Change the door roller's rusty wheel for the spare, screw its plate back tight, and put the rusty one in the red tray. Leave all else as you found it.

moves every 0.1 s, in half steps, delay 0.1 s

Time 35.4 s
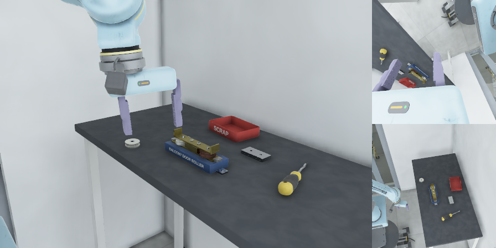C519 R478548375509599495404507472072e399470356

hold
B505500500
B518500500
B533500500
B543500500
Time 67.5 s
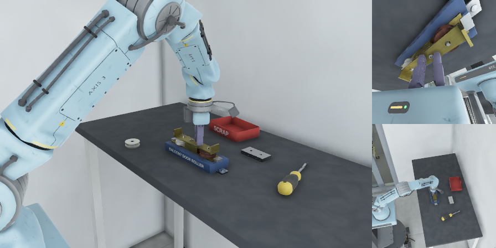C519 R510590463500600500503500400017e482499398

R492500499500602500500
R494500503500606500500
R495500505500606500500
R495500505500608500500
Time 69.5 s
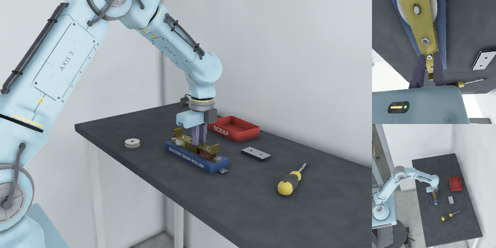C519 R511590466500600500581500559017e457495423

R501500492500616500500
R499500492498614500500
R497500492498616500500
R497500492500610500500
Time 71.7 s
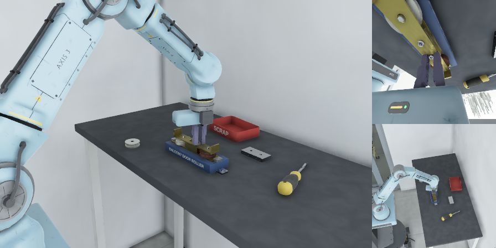C519 R510590465500600500589500546010e456494424

R496500503500386498500
R496498501500386498500
R496498501500386500500
R496498501500384500500
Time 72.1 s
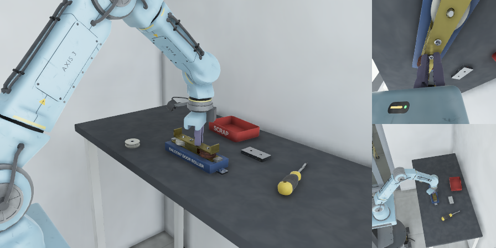C519 R510590466500600500522500598010e461494418

R496498499500386500500
R498498498500386500500
R497498496502386500500e528502470
R499498496502384500500
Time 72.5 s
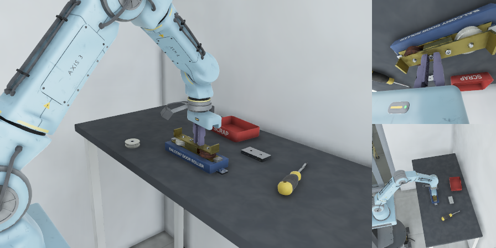C519 R509590466500600500439500579010e466494413

R499498496500388498500
R499498496500390498500
R501498496502388500500
R501498496502390500500
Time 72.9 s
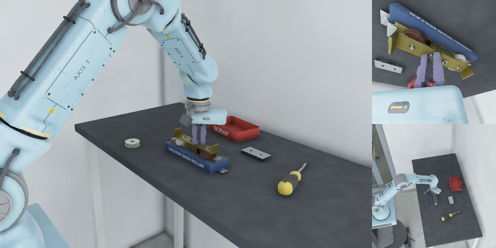C519 R508590465500600499400500504010e472494407

R504498497500390500500
R504498497500392500500
R504498497502390500500
R504498499502392500500
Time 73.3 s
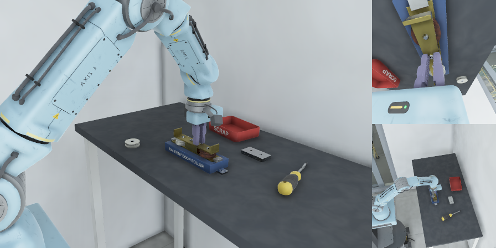C519 R509590464500600499430499429010e477496402

R504498499500394500500
R504498501500410500500
R502498502502436500500
R502498502502464500507e514508488
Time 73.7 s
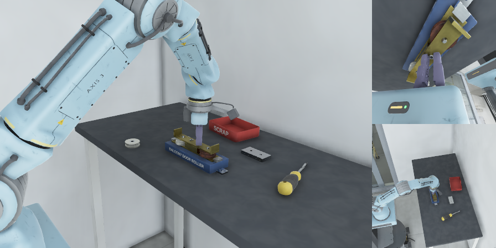C519 R509590464500600499499499400010e482499398

R500498500500486500500
hold
hold
R498500500500522502500
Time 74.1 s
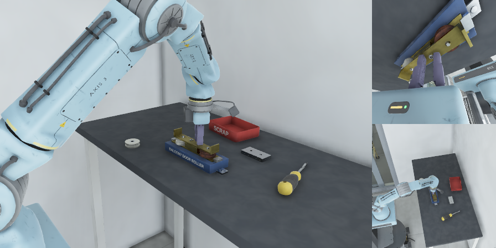C519 R510590464500600500516500401017e484500397

R495500497500562502500
R493500495500590500500
R493500497500600500500
R494500503500606500500
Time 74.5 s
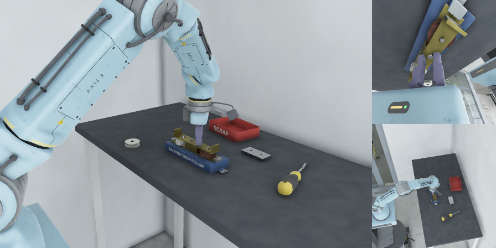C519 R509590463500600500476500403017e481498398

R495502505500608500500
R495500507500610500500
R495500507500610500500
R497500508498608500500
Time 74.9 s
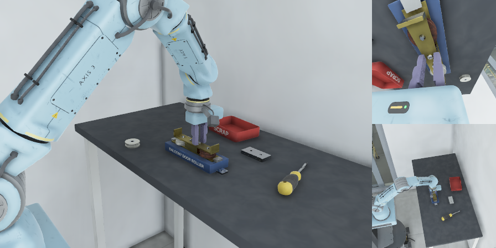C519 R508590464500600500413500451017e475495403

R499500508498608500500
R501500508500608500500
R503500508500612500500
R505500507500616500500
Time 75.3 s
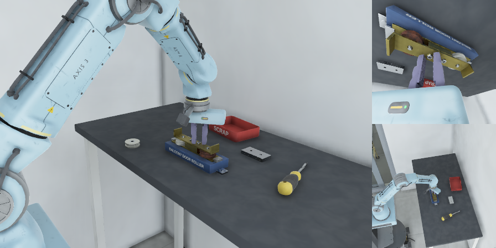C519 R507590466500600500405500531017e469494409

R505500505498614500500
R507500503498614500500
R508502503500614500500e485504522
R508500501500614500500
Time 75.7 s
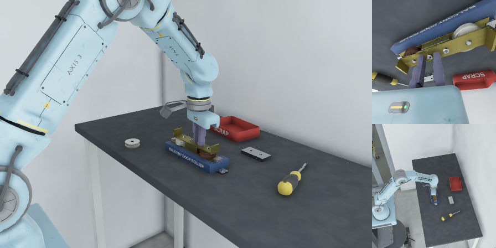C519 R509590467500600500463500593017e464494415

R508500499500614500500
R508500499500616500500
R507502495500614500500
R505502493500614502500
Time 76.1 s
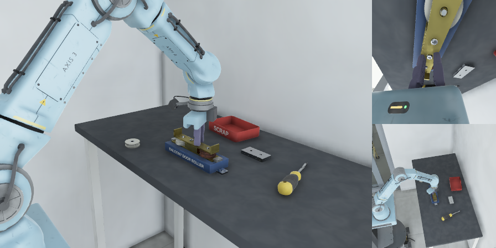C519 R510590467500600500548500588017e460494420

R503500493500614502500
R505500493498616500500
R501500492498616500500
R499500492500616500500
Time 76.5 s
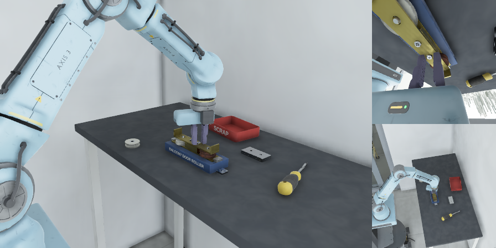C519 R511590465500600500598500520017e455495426

R499500490500616500500
R497502492500608500500
R496502499500584500500e480506517
R492500503500552500491
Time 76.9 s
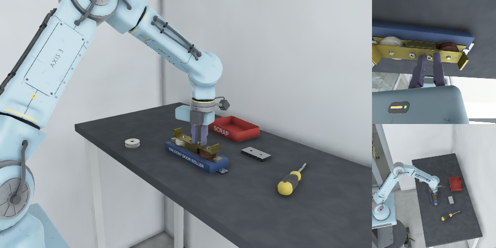C519 R511590463500600500578500438017e448497432

R496500501500526500500
R498500500
hold
hold
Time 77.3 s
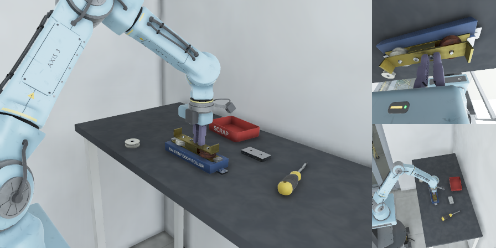C519 R510590464500600500561500421010e446498434

R500500500500498500497
hold
hold
R502500500500458500500
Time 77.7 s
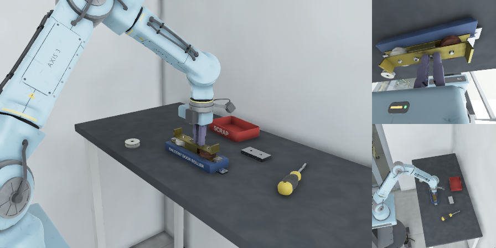C519 R510590464500600500561500421010e446498433

R502500502500416500500
R503500504500396500500
R501500504500390500500
R501500504500384500500
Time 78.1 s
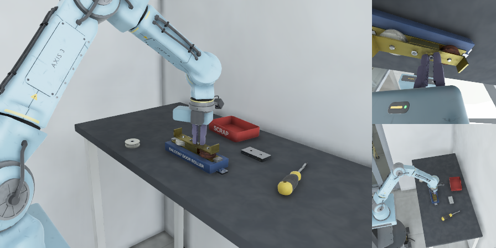C519 R511590465500600500596500472010e450496430

R501500504500386500500
R499500504500386500500
R498498502500386500500
R498498502500386500500
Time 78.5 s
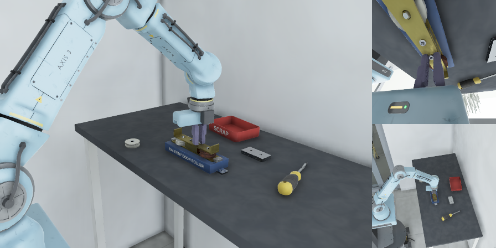C519 R510590466500600500583500556010e456495424

R498498502502386500500
R496498501502386500500
R496498501500386498500
R496498499500384498500
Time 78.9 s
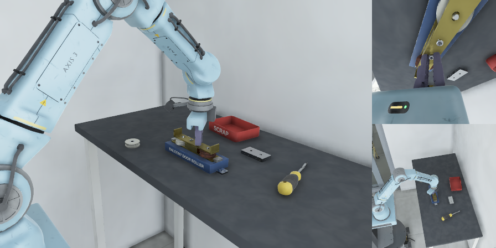C519 R509590466500600500510500599010e461494418

R498498498500386500500
R498498498500384500500
R498498498500386500500
R499498496502386500500e528502470
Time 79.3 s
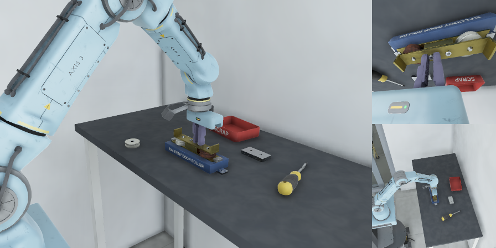C519 R508590465499600499423500563010e468494411

R499498496502388500500
R501498496502390498500
R502498498502388498500
R502498498500388500500
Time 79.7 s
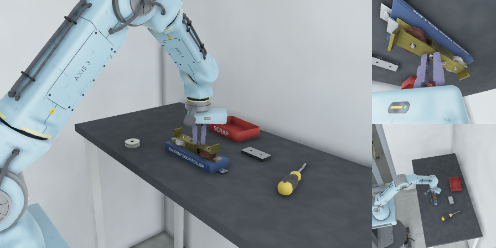C519 R508590465500600500400500494010e472494407

R502498498500390500500
R504498497502392500500
R504498499502392500500
R504498499502392500500
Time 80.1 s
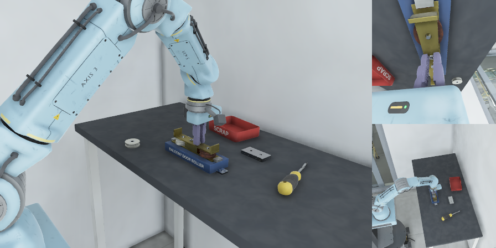C519 R509590464500600500437500422010e477496402

R504498499502392500500
R504498501500410500500
R502498502500436500500e520512485
R502498502502462500507
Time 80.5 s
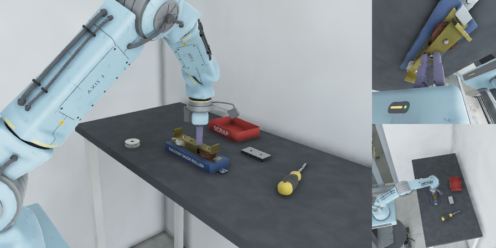C519 R510590464500600499505499400010e482499398

hold
hold
hold
R498500498500522500500
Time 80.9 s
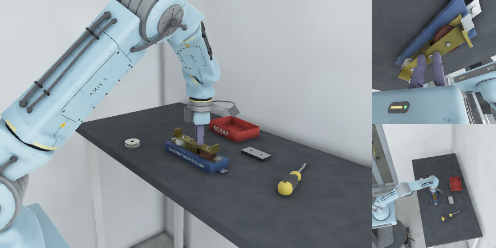C519 R510590464500600500516500401017e484500396

R495500497500562500500
R493500495500592502500
R492500499500602502500
R492500503500604500500
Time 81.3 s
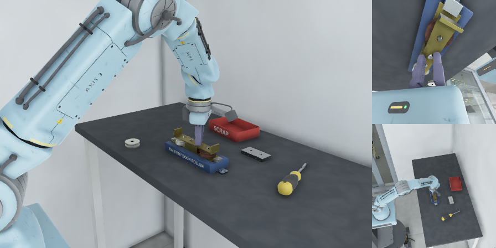C519 R509590463500600500466500406017e481498398

R493502505500606500500
R495500505500608500500
R497500507498608500500
R497500508498610500500
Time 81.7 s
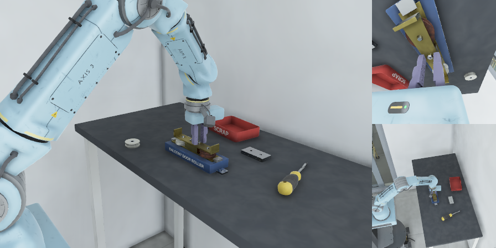C519 R508590464500600500408500460017e475495403

R499500508500610500500
R501500508500608500500
R503500508500610500500
R505500507500614500500
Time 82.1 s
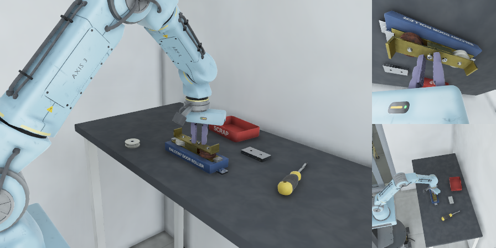C519 R508590466500600500409500542017e469494409

R505500505500614500500
R507500503498614500500
R508500503498614500500e485504522
R508500501500614500500
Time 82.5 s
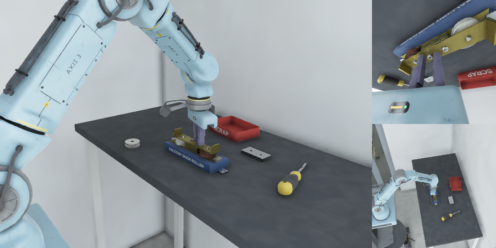C519 R509590467500600500473500596017e464493415

R508502499500616500500
R508500499500612500500
R508502497500616500500
R505500493500614500500
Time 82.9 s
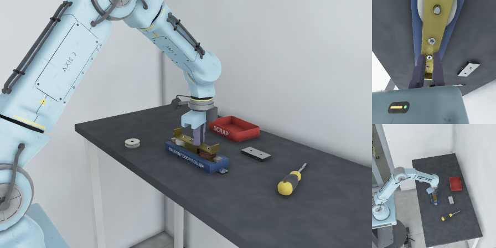C519 R511590467500600500556500583017e460494420

R505500493500616502500
R505500491500616502500
R501502492500616500500
R499500492500614500500
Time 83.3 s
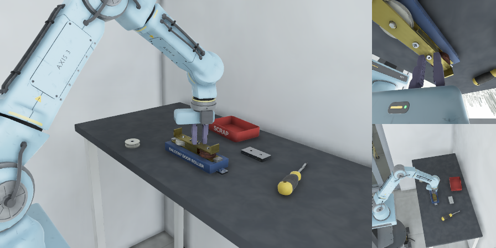C519 R512590465500600500600500509017e455495426

R499500490498616500500
R497502492498608500500
R494502499500582500500
R492500501500552500483
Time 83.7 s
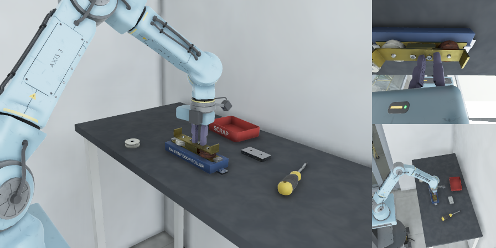C519 R511590464500600500574500432017e448497432

R496500501500526500500
R498500502
hold
hold
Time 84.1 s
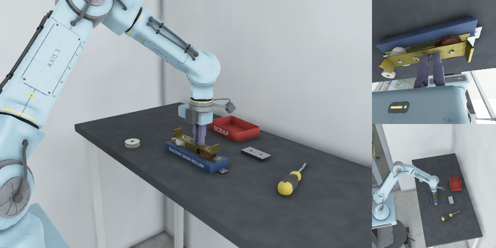C519 R510590464500600500561500421010e446498434

hold
R502500502500458500500
R504500501500416500500
R503500504502394500500e532486467
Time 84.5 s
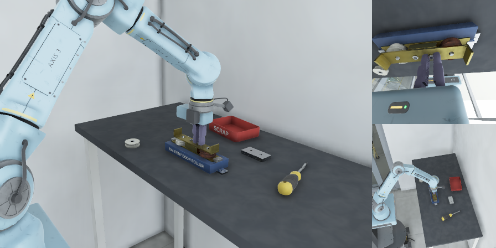C519 R510590464500600500577500436009e447498433

R503500504502388500500
R501500504500388500500
R501500504500386498500
R499498504500384500500
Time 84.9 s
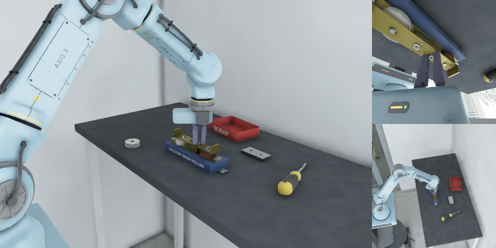C519 R511590465500600500599500514009e453495426

R499498504500384500500
R497498505500388500500
R496498503500386500500
R496498503500386500500
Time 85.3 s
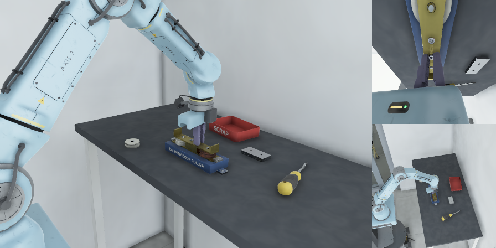C519 R510590466500600500552500585009e459494421

R496498501500384500500
R496498501502384500500
R496498499502386500500
R496498499502386500500e526500470
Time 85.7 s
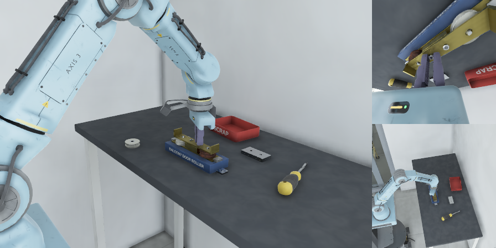C519 R509590466500600500467500594009e464493415

R497498496500386500500
R497498496500384498500
R499498496502386498500
R499498496502388500500
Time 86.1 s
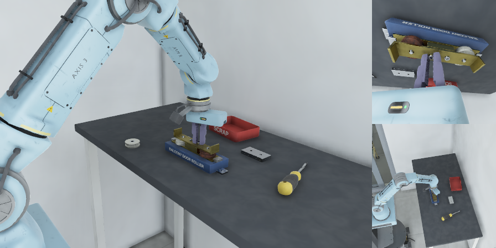C519 R508590465500600500406500535009e469494410

R501498496500390500500
R501498496500392500500
R501498496502392500500
R504498497502390500500
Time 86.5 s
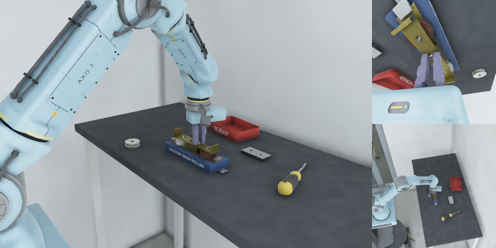C519 R508590464500600500411500454009e474495404

R504498497500390500500
R504500497500390500500e531516475
R504500499500396500500
R504500499500410500500
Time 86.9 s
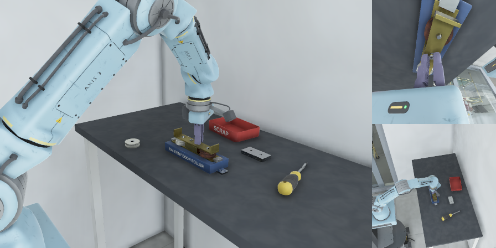C519 R509590464500600500474500403009e480497399

R502502500500436500500
R502500502500464500500
R500498500
R500496500500498500500
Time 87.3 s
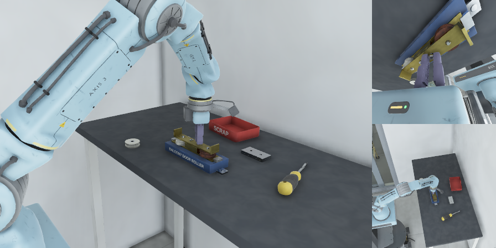C519 R510590464500600500516500401009e484500397

hold
hold
hold
R500494500
R500488500
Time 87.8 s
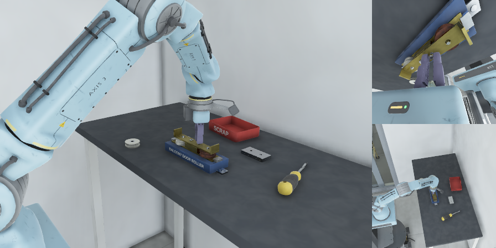C519 R510589464500600500516500401009e483499397

R500482500
R502480500500502500500
R510488501500518500500
R523498503500538500500
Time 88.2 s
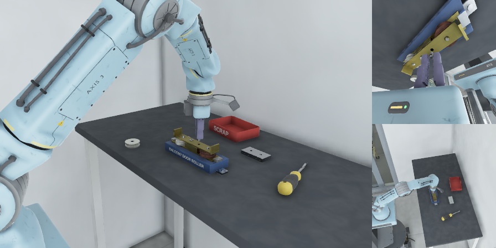C519 R510585464500600500513500401009e482498396

R537504505500562500500
R547504505500582500500
R555506506500596500500
R562508507500604500500
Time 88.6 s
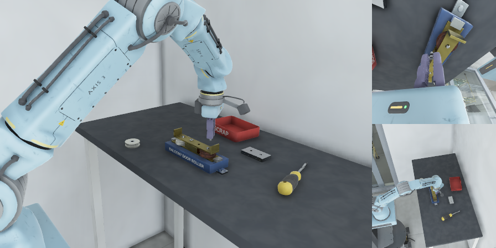C519 R519586464500600500462500408009e483500399

R562510509500606500500
R562510509500606500500e516530528
R562512509500606498500e518534530
R564514509500606498500
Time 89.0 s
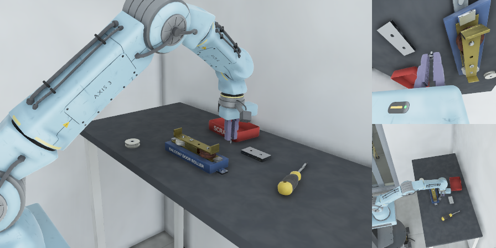C519 R532588466499600500407500463009e486505406

R564516511500608500500
R566516509500604500500
R564516507500598500500
R554516508500586500500
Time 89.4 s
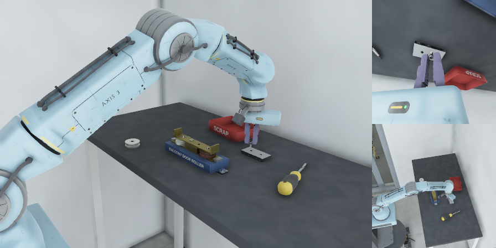C519 R547591468500600500409500542009e490515413

R537520507500560500500
R521522503500536500500
R510514499
R504504499500504500500
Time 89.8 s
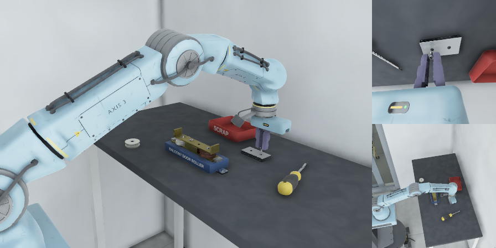C519 R554596469500600500433500574009e493524418

hold
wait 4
R498502500
R496506503
R496508503
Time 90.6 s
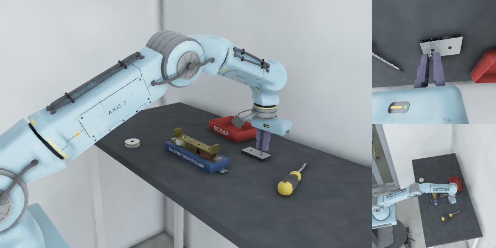C519 R554596469500600500433500574009e493524419

R498510500
R500510500
R500510500
R500510500
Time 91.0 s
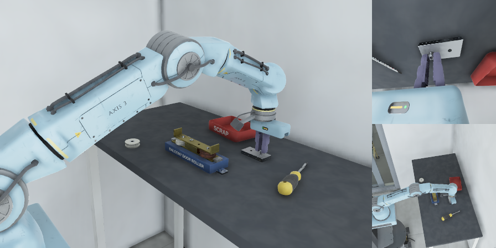C519 R554598469500600500433500574009e493525419

R500508500
R500508500
hold
R500500500
hold
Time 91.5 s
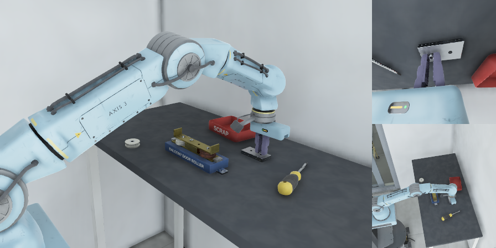C519 R554599469500600500433500574009e493525419

hold
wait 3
R500500500500500500510
R498500500500500500507
hold
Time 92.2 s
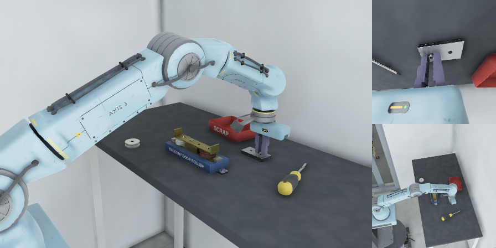C519 R554599469500600500433500574012e493525419

R500500500
hold
R498498502
R497496505
